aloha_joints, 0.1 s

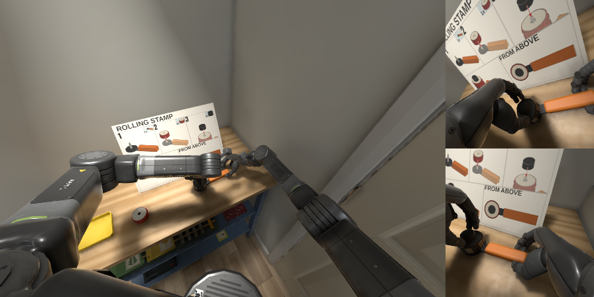R joints 52 -4 -52 33 85 -50 -22, 535 110 18, -37 43 -83, 76 65 0, 22, tips 15 29 124, 23 66 125, 6 66 124, -11 43 56, -22 42 50. L joints 60 35 -87 102 33 -104 126, 448 208 57, 0 0 -100, -52 -86 0, 37, tips 15 -20 124, 24 -73 126, 6 -73 125, -10 -39 63, -22 -39 57. Torso joints 386. Base. Camera 72 19 660, 68 15 -71, 22 -98 0
[1.050, 0.615, -1.523, 1.781, 0.581, -1.807, 2.203, 0.39, 0.015, -0.020, 0.124, 0.024, -0.073, 0.126, 0.006, -0.073, 0.125, -0.010, -0.039, 0.063, -0.022, -0.039, 0.057, 0.914, -0.065, -0.915, 0.577, 1.482, -0.867, -0.380, 0.23, 0.015, 0.029, 0.124, 0.023, 0.066, 0.125, 0.006, 0.066, 0.124, -0.011, 0.043, 0.056, -0.022, 0.042, 0.050, 0.386, 0.000, 0.000, 0.000]

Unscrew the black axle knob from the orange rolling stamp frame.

[1.097, 0.754, -1.631, 1.912, 0.477, -1.516, 1.897, 0.38, 0.016, -0.020, 0.124, 0.024, -0.073, 0.126, 0.006, -0.073, 0.125, -0.010, -0.039, 0.065, -0.021, -0.040, 0.058, 0.914, -0.069, -0.914, 0.567, 1.484, -0.867, -0.387, 0.08, 0.017, 0.054, 0.114, 0.022, 0.052, 0.121, 0.005, 0.055, 0.120, -0.010, 0.043, 0.056, -0.022, 0.042, 0.050, 0.387, 0.000, 0.000, -0.001]
